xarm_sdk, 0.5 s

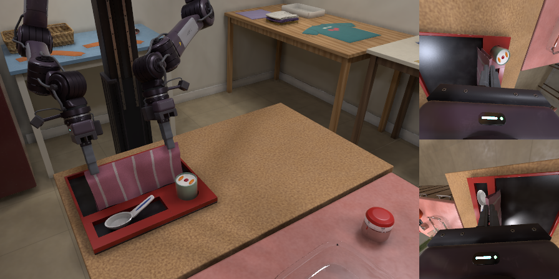R 556 -306 130, 43 -1 -90, -90 1 -43, 2. L 557 -100 131, 44 0 -90, 90 -2 44, 2. Base. Camera 1284 -411 642, -72 44 -54, 52 85 -1
right.set_servo_cartesian([555.5, -305.6, 130.1, -154.4, 0.0, -90.8])
right.set_gripper_position(15)
left.set_servo_cartesian([557.4, -99.7, 131.0, 154.1, -0.2, 89.0])
left.set_gripper_position(15)
base.move(0.0, 0.0, 0.0)

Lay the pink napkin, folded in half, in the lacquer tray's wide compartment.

right.set_servo_cartesian([501.4, -305.1, 79.2, -149.4, -0.2, -90.7])
right.set_gripper_position(0)
left.set_servo_cartesian([503.2, -98.7, 78.8, 149.2, -0.1, 89.4])
left.set_gripper_position(8)
base.move(0.1, 0.1, 0.0)
